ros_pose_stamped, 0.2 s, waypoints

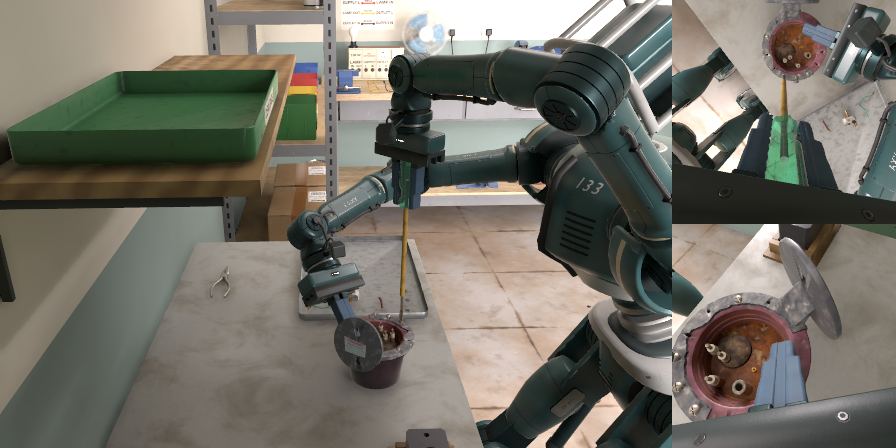R 495 39 100, -37 62 -69, 80 59 10, 0. L 401 -4 335, 1 0 -100, 67 -74 0, 23. Base. Camera 568 956 703, -5 -92 -39, -100 5 -1
right_pose: {position: {x: 0.4948, y: 0.0392, z: 0.1001}, orientation: {x: -0.399, y: -0.829, z: -0.218, w: 0.326}}
right_gripper: {position: 0.0000}
left_pose: {position: {x: 0.4008, y: -0.0037, z: 0.3353}, orientation: {x: 0.934, y: 0.358, z: 0.002, w: 0.002}}
left_gripper: {position: 0.0231}
base: {forward: 0.0000, left: 0.0000, turn_left: 0.000}

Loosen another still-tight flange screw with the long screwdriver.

right_pose: {position: {x: 0.4956, y: 0.0379, z: 0.0942}, orientation: {x: -0.403, y: -0.829, z: -0.213, w: 0.324}}
left_pose: {position: {x: 0.4028, y: -0.0047, z: 0.3273}, orientation: {x: 0.844, y: 0.536, z: -0.004, w: 0.002}}
left_gripper: {position: 0.0003}
